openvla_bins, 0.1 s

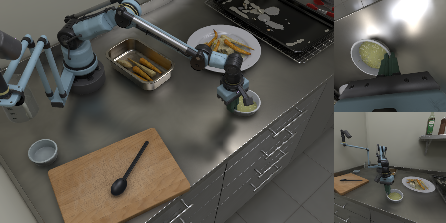R 222 -16 1211, 13 58 80, -81 53 -26, 4. Camera 942, -1 -65 -76

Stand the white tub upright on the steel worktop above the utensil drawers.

128 128 128 128 128 128 66
